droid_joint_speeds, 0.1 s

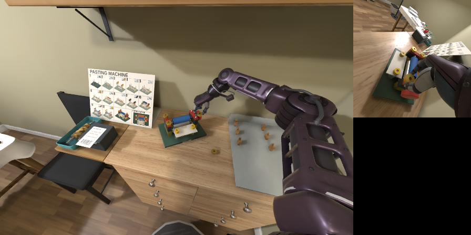R joints 96 46 -100 68 131 -72 -70, 556 -200 139, 0 1 -100, 9 100 1, 11, tips 13 23 104, 13 55 105, 5 38 53, -9 36 47, -18 36 43. Torso joints 698. Base. Camera 134 -16 525, 72 -12 -68, -16 -99 0

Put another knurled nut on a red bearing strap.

[-0.10, -0.11, 0.04, -0.17, 0.03, -0.06, -0.14, 1.00, 0.000, 0.000, 0.000, 0.000, 0.000, 0.000, 0.000, 0.000, 0.000, 0.000, 0.000, 0.000, 0.000, 0.000, 0.000, 0.000, 0.000, 0.000, 0.00]
